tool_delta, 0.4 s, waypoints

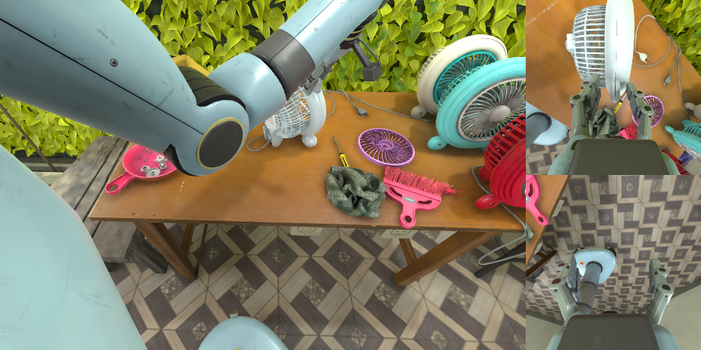R 489 279 52, 0 100 0, 68 0 -73, 104. L 118 281 516, -13 89 43, 79 -17 59, 44. Camera 515, 0 77 63, 100 0 0

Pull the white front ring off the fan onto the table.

R500500500 L500500499500500501460
